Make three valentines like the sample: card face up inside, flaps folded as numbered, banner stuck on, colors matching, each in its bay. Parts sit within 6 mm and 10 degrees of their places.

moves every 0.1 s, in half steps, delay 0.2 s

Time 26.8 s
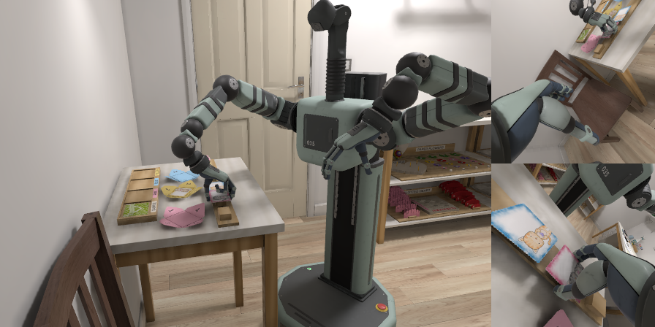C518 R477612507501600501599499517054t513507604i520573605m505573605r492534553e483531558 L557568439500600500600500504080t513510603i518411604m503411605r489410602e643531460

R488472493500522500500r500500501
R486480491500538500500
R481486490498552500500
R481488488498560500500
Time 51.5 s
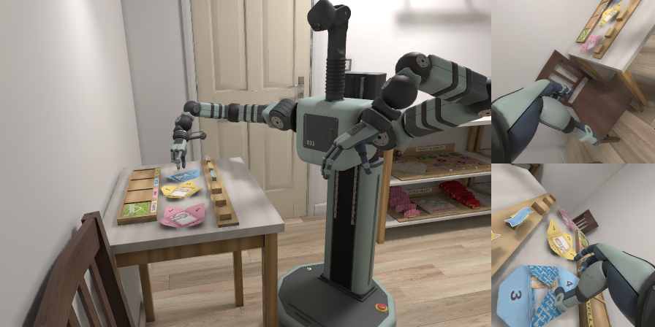C518 R436608571499597474493474404040t513503597i513575598m505537562r492534556e486569649 L557568439500600500600500504080t513510603i518411604m503411605r489410602e643531460

R542522548e540538524
R528532531e533524517
R513524513
hold
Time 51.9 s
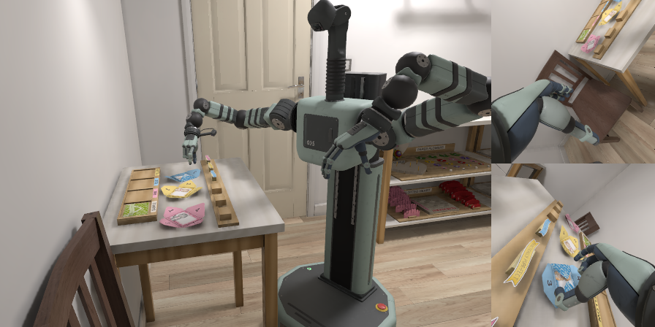C518 R446608582498597474493474404040t513503597i513575598m505537562r492534556e495578655 L557568439500600500600500504080t513510603i518411604m503411605r489410602e643531460

hold
hold
R500516500
R499532496
R501532496
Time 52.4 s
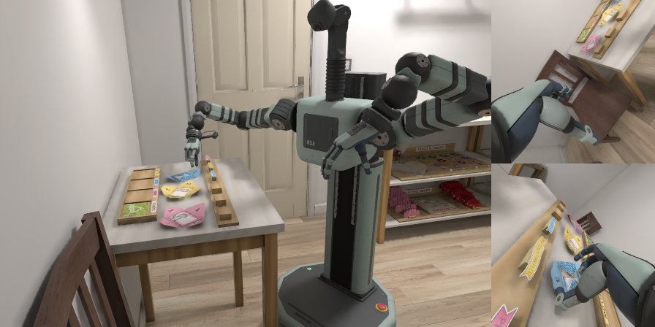C518 R447610583499597475493474404040t513503597i513575598m505537562r492534556e497580656 L557568439500600500600500504080t513510603i518411604m503411605r489410602e643531460

R505516495
R515506486
R521502477
R517500476
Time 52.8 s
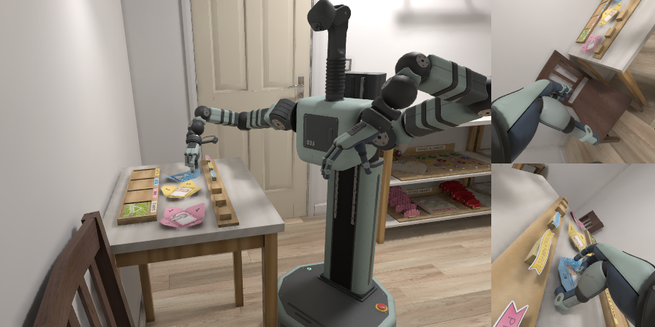C518 R447616582499597474493474404040t513503597i513575598m505537562r492534556e498581656 L557568439500600500600500504080t513510603i518411604m503411605r489410602e643531460

R506500482
R498496490
R494490493
R492482492
